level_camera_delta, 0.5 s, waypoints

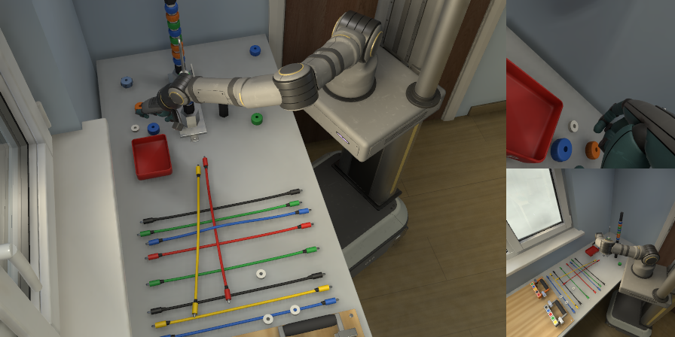R -267 1246 1024, 5 97 25, -98 1 19, 29, tips 13 10 91, 13 68 91, 5 36 62. Base. Camera 1344, 0 82 57, 100 0 0

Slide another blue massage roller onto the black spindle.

R475560536510502499500t500500500i500500500m500500499 B500500500
